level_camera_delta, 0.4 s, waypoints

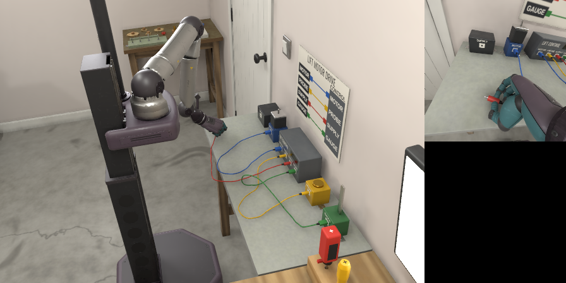R -45 1030 1591, 8 91 41, 98 0 -20, 1, tips 18 35 105, 19 57 107, 7 44 63, -10 42 56, -22 41 51. Base. Camera 1044, -4 56 83, 100 7 0

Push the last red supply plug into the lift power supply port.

R563457530499556501499t500506497i501493496m500500500r500500500l501499500 B500500500
